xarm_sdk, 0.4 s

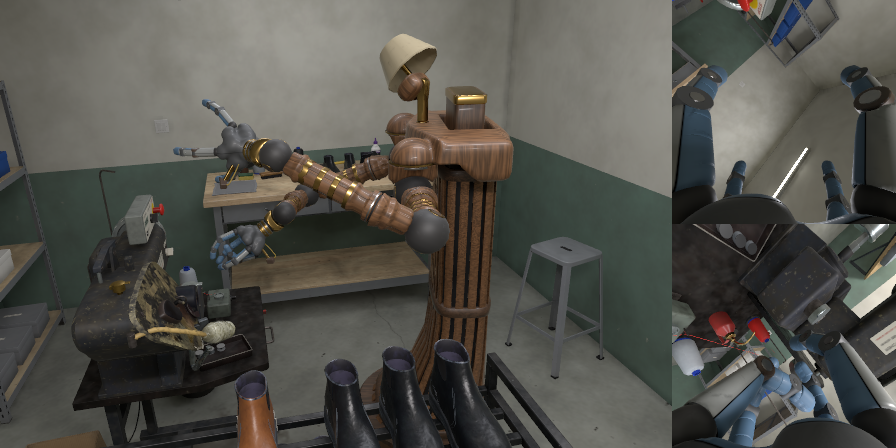R 752 234 1051, 79 32 -53, 49 20 85, 0, tips 0 35 122, 25 0 179, 0 38 179, -25 0 179. L 662 440 1524, 75 -66 0, 66 75 -4, 195, tips 0 110 179, 110 0 179, 0 -110 179, -110 0 179. Base. Camera 207 1886 1823, 8 -93 -36, -100 -6 -4
right.set_servo_cartesian([752.3, 233.8, 1051.2, 122.0, 0.0, 112.1])
right.set_gripper_position(0)
right.move_thumb(0.0, 34.5, 121.7)
right.move_index(25.1, -0.4, 178.8)
right.move_middle(0.1, 37.6, 179.1)
right.move_ring(-24.7, -0.1, 178.9)
left.set_servo_cartesian([661.5, 440.1, 1523.6, -96.3, 87.6, -137.9])
left.set_gripper_position(850)
left.move_thumb(0.0, 109.8, 178.8)
left.move_index(109.8, 0.0, 178.8)
left.move_middle(0.0, -109.8, 178.8)
left.move_ring(-109.8, 0.0, 178.8)
base.move(0.0, 0.0, 0.0)

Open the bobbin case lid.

right.set_servo_cartesian([733.7, 292.9, 1053.0, 120.4, 0.3, 107.9])
right.move_thumb(0.0, 34.2, 122.2)
right.move_index(24.8, -0.4, 178.6)
right.move_middle(0.1, 37.2, 178.4)
right.move_ring(-25.1, -0.1, 179.0)
left.set_servo_cartesian([661.6, 440.4, 1523.9, -94.3, 87.6, -135.9])
base.move(-0.2, -0.1, 0.0)
